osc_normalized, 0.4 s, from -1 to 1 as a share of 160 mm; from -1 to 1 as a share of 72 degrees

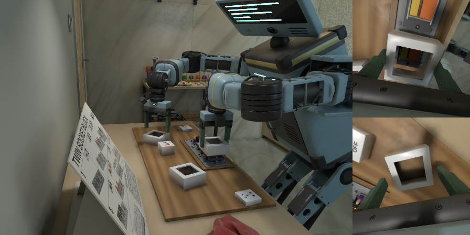R 569 -143 81, 0 0 -100, 79 -61 0, 97. L 377 84 91, 0 0 -100, -99 -10 0, 85. Base. Camera 685 1006 460, -17 -95 -28, -99 16 3

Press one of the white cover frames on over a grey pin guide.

[0.000, 0.000, 0.000, 0.000, 0.000, 0.000, -0.76, 0.000, 0.001, -0.062, 0.000, 0.000, 0.000, -0.44, 0.000, 0.000, 0.000]
